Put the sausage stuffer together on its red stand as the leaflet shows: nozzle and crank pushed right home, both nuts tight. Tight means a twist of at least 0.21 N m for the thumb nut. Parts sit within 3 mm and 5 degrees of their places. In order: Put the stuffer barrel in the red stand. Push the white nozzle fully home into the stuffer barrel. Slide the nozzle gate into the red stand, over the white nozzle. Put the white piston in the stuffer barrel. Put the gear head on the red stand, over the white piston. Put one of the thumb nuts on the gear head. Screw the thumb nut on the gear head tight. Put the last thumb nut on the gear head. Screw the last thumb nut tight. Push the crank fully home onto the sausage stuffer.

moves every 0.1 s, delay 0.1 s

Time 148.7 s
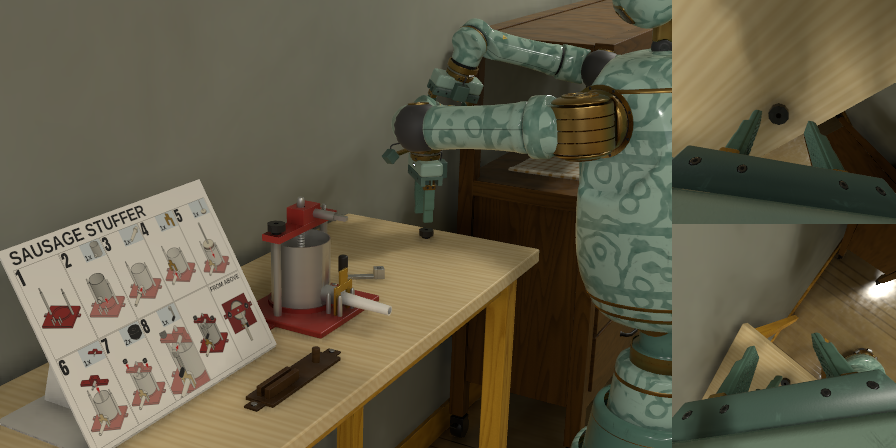C518 R564625830470594516593525526071e652590813 L552665782500600499483501599058e541598712

hold
hold
hold
L503501498500502500500
L505504497500503500500
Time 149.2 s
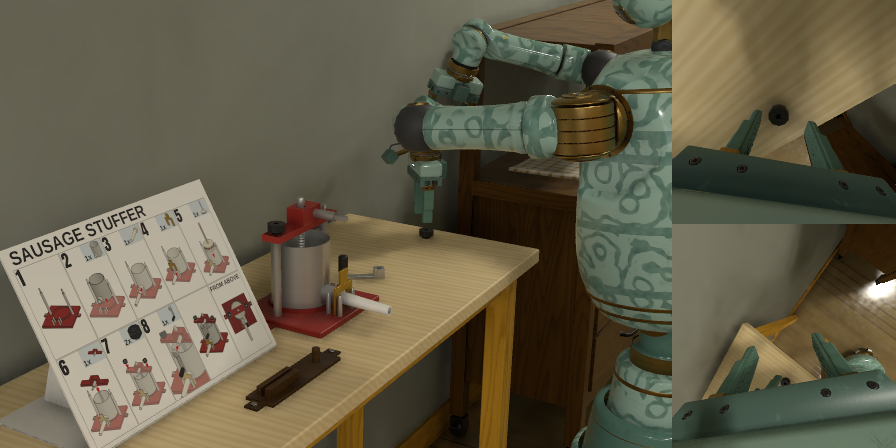C518 R564625830470594516593525526071e652590813 L552665782500600499483501599058e541598712

L506509497500504500500
L506515497500504500500
L504517498
R500499500 L501516499
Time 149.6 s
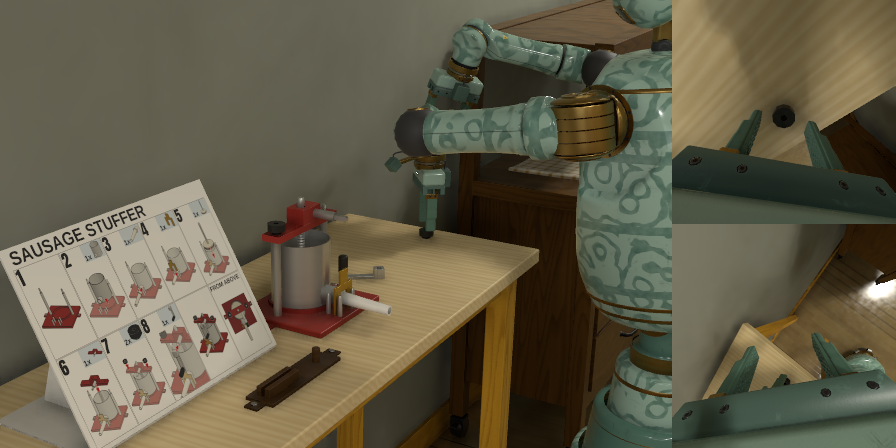C518 R564625830470594516593525526071e652590813 L554670781500600499489501599058e541601712

L500511500
L500506500
hold
hold
